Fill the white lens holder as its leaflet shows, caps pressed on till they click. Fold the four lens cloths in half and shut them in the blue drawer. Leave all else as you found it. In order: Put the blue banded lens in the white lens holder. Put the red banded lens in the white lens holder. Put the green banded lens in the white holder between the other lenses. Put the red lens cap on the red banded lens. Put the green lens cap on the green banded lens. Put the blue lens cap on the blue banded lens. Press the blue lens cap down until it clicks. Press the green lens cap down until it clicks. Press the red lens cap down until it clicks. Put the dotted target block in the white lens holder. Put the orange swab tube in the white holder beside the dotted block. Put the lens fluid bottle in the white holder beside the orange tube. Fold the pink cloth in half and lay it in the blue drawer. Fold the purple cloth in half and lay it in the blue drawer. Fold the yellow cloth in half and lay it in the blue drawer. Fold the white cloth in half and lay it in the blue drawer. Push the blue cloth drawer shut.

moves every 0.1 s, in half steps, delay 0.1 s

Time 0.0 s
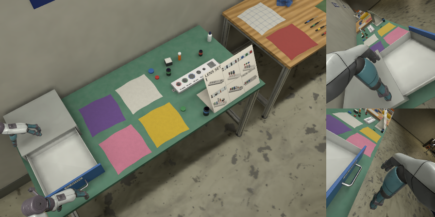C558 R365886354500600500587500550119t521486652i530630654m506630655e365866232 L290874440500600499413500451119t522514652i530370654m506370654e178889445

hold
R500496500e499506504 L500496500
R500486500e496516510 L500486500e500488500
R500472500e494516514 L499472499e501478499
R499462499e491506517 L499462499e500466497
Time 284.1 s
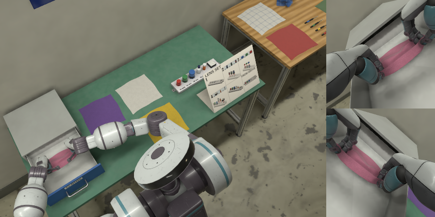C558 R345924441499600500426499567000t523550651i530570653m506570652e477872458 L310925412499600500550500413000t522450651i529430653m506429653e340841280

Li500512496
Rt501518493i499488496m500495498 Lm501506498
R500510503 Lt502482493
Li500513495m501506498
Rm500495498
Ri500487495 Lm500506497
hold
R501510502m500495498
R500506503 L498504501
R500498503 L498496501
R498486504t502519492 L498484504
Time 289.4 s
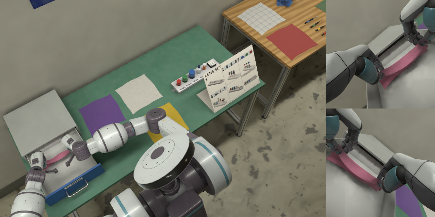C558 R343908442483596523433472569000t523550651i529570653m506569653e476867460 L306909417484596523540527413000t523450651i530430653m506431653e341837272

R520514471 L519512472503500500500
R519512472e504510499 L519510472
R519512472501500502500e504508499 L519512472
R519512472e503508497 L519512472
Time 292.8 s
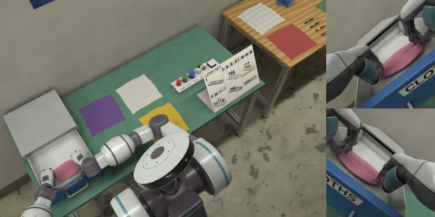C558 R358919420488598517432480571000t523550651i529570653m506569653e480878456 L321920394488598517541521411000t523450651i530430653m506431653e347827256

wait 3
Rt501516494i500489496m500497499 Lt501484494i499511496m500504499
Rt500501498i500501499m500506500 Lt500499499i500499499m500494501
Rt499482502i500515501m500518502 Lt499517502i500485501m500486501
Rt499474502i500519501m500517501 Lt499525502i500481501m500480501
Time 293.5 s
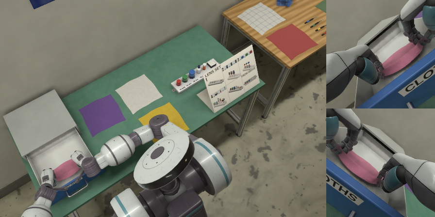C558 R358919420488598517432479571000t523550651i530570653m506570653e480878456 L321920394488598517541521411000t523450651i529430653m506430653e347827256

Rt499475503i500519502m500516502 Lt499525503i500481502
Rt499487501 Lt499513501m500491501
Ri500504500m500505500 Li500496500
hold
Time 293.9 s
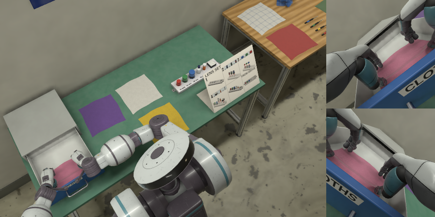C558 R358919420488598517432479571045t521525653i530591655m506590655e480878456 L321920394488598517541521411045t521475654i530410655m506410654e347827256

Lm500499500
hold
Rt500501500
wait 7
R500496500 L500496500499498498500
R498484501499500498500 L498484501497498497500
R497466505497500497500 L497466505496500495500
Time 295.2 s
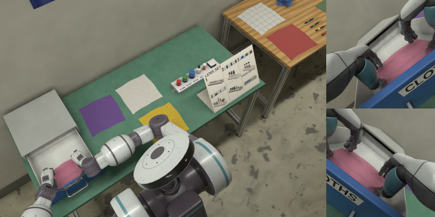C558 R358918420488598517432479571047t521525653i530591654m506591654e480878456 L321920394488598517542520411047t521476653i530409654m506409655e347827256

R495446509495500497500e487470513 L496446508493500495500
R493434513492500493500e485462517 L494432515491500495500
R494428521491500492500e485462517 L495428522489500493500
R495428529488500492500e491464518 L497430531488500492500
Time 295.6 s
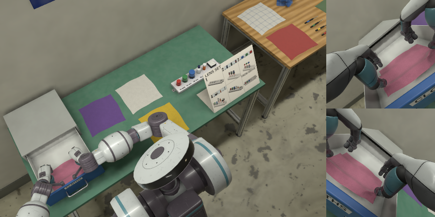C558 R357909422491599513432484571047t521525653i530591654m506592654e478873458 L320910396491599513543515411047t521476653i530409654m506409655e346825257

R499430540488500492500e499464521 L500430538488500492500
R502432550489500493500e505464525 L504434546489500493500
R506440555489500493500e509466524 L507438553489500493500
R506448552491500495500 L507448551489500493500
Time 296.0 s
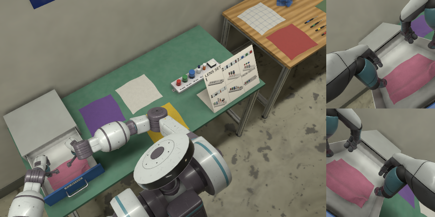C558 R357894429496600506431493572047t521525653i530591654m506592654e477865462 L320895403497600505543506410047t521476653i530409654m506408655e343828263

R506462539493500495500 L503462539
R505482522 L503482523496500498500
R502492509499500498500
R498498501
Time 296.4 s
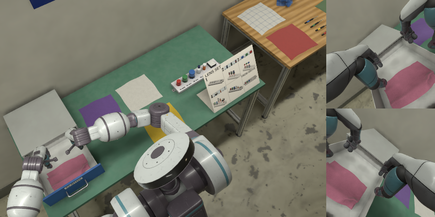C558 R359886437500600501431499572047t521525653i530591654m506592654e479861466 L321888411500600500543500410047t521476653i530409654m506408655e340833273

hold
hold
R506500508 L505500509
R514498517 L512500518e494502515
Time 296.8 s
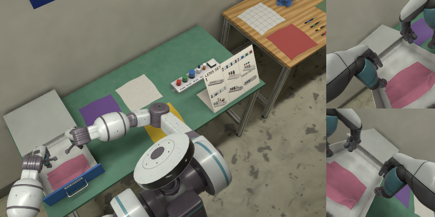C558 R359886437500600500431500572047t521525653i530591654m506592654e479861466 L321887411500600500543500410047t521476653i530409654m506408655e340833273

R526498533500502500500 L525498534
R538496547e543498527 L535496546500502500500
R547494558e556494532 L546494560
R553496565500502500500e565496532 L550496568500502500500
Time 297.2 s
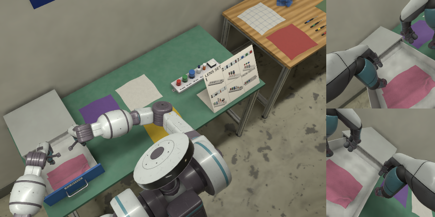C558 R363886443500600501431499573047t521525653i530591654m506592654e485861469 L326887418500600500543500410047t521476653i530409654m506408655e338835279

R555498568e566498531 L551498572
R552500571e566498531 L548500572
R549498571500502500500e565496527 L548498572500502500500
R549498571e563496524 L548498572
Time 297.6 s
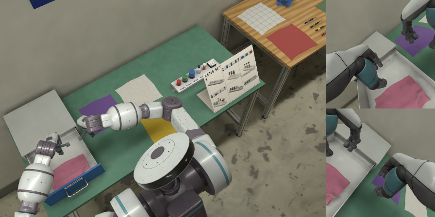C558 R374885457500600501432499573047t521525653i530591654m506592654e498860476 L336886432501600500542500409047t521476653i530409654m506408655e336841294

R549498571499502498500e563494521 L546496573501502502500
R551502572499502498500e562496519 L546502573
R549500573e564494518 L546500576501502502500
R550504575500502500500e565496517 L549504579
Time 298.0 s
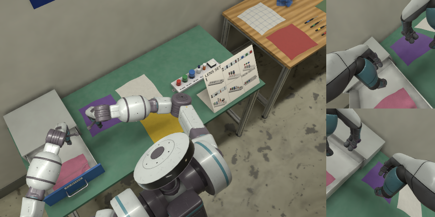C558 R385884472500600500433500574047t521525653i530591654m506592654e511859480 L346886447500600500541500409047t521476653i530409654m506408655e336846311

R551506582500504500500e565494514 L548504588501504502500
R553510591e567494513 L550510593
R553516594498502501500e567496510 L548516595500502500500
R550522591498504501500e562500507 L547522590500502500500
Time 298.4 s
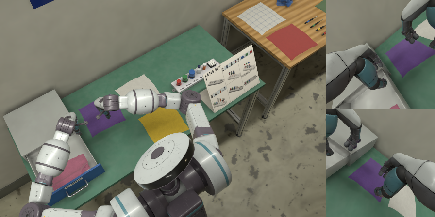C558 R395886489500600500434500575047t521525653i530591654m506592654e525858484 L356887465500600500539500408047t521476653i530409654m506408655e339851330

R543524578e549502504 L539524579
R533528563e538504500 L529528564501504502500
R521534539503502500500e526510497 L517534540
R508540519e513514494 L506540521
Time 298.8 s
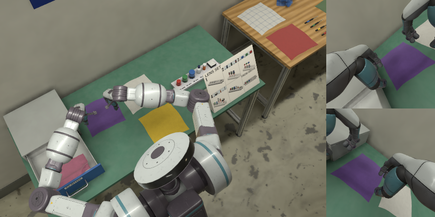C558 R404891506500600499436500577047t521525653i530591654m506592654e536858484 L364892482501600499537499407047t521476653i530409654m506408655e344854348

R501560504500502500500e507524489 L501560507
R500574503e506530488 L497574503
R498582501e506534485 L498582501
R500580503e504534486 L500580500
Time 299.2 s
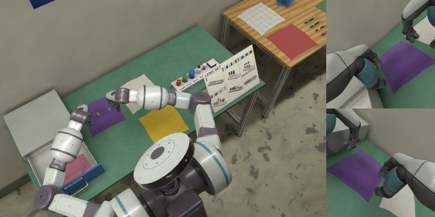C558 R405902509500600500437500577047t521525653i530591654m506592654e538862483 L365904485500600500537500407047t521476653i530409654m506408655e347859349

R500558500e504524489 L500558500
R502538499 L500538500
R499514498 L500514500
L502506499
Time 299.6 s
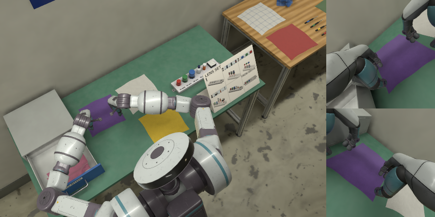C558 R405915509500600500437500577047t521525653i530591654m506592654e538868480 L365917485500600500537500407047t521476653i530409654m506408655e349865348

hold
hold
R502514499 L500514500
R502530499 L499530498
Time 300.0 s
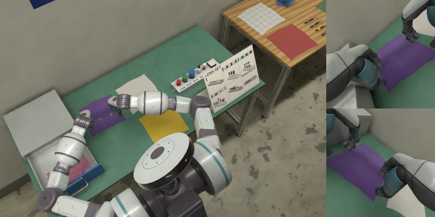C558 R405916509500600500437500577047t521525653i530591654m506592654e538868480 L365917485500600500537500407047t521476653i530409654m506408655e349865348

R500540497 L500540497
R500538497 L502538499
R503538497 L502536499
R503536497 L500534497
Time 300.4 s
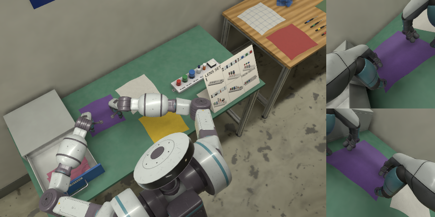C558 R405923508500600500437500577047t521525653i530591654m506592654e538871479 L365924485500600500537500407047t521476653i530409654m506408655e350868347

R502522499 L500522497
hold
hold
hold
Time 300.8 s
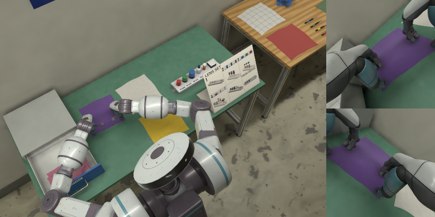C558 R406928508500600500437500577047t521525653i530591654m506592654e539874477 L365929484500600500537500407047t521476653i530409654m506408655e351870347

hold
R500504500 L500502500
R500506500 L500506500
R500508500 L500508500
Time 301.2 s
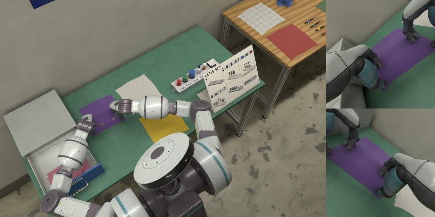C558 R406928508500600500437500577047t521525653i530591654m506592654e539874477 L365929484500600500537500407047t521476653i530409654m506408655e351870347

R500506500 L500506500
R500506500 L500506500
R500508500 L500508500
L500508500
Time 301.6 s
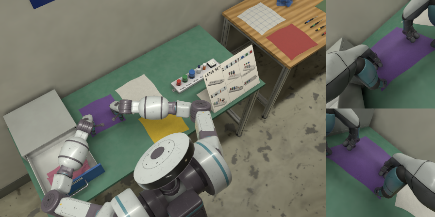C558 R406929508500600500437500577047t521525653i530591654m506592654e539874477 L365930484500600500537500407047t521476653i530409654m506408655e352871347

hold
Rt501499500 L498510501
hold
Ri501499501 L500508500t501500500
hold
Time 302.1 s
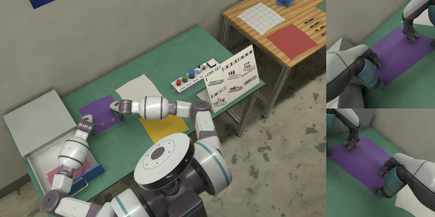C558 R406929508500600500437500577047t521525653i529592654m506592654e538874477 L365930484500600500537500407047t521476653i530409654m506408655e352871347

hold
Lt501499500
Rt500501500i500496500m500499500 Lt501498500i500501500m500502500
Rt500505500i500493499m500495500 Lt501495500i500505500m500506500
Rt500509500m500492500 Lt500491500i500508500m500509500
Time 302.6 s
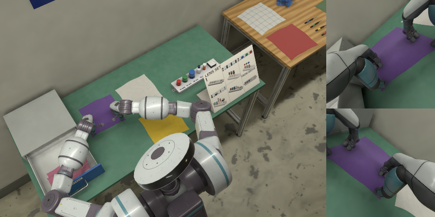C558 R406929508499600500437499578046t521525653i530590655m506591654e539874477 L365930484500600500537500407046t521475653i530409654m505409655e352871347

R500508500499498498500t500511500i500497499m500490500 Lt500488500i500511500m500511500
Rt500504499i500494499m500499500 Lt501493499i500503499m500502499
Rt501512497i500486498m500497499 Lt502481496i500509498m500504498
R500508500t502520494i500479496m500495498 L497508503t503471492i500514496m501507497
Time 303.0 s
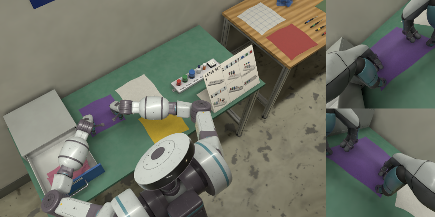C558 R406929508499600501436499577032t522534653i530588655m506584654e539874477 L365930484500600499537499407034t520472654i530418654m505417654e352871347

Rt502521494i500480495m500493498 L497506503t503471492i500515496m501509498
R498502501500500500500t501515495i499485496m500494498 L498502501500500500500
Rt501508498i499492498m500494499 Lt501492498i500505499m500505499
R500498500t500506499i500494499 L502498499t501494499i500505499m500504500
